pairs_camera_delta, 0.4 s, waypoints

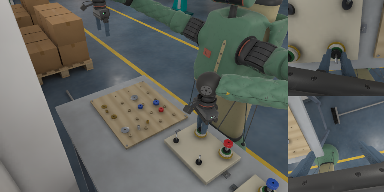R -226 -361 1195, 3 81 59, -51 -49 70, 110. L 230 128 863, 3 81 59, -28 -56 78, 24. Camera 1497, -3 -81 -59

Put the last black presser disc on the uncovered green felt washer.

R: position x=+0 y=+0 z=+0 rotation rx=+0.0 ry=+0.0 rz=-0.1 | L: position x=+0 y=+0 z=+0 rotation rx=+0.1 ry=-0.1 rz=+0.1 grip=+15
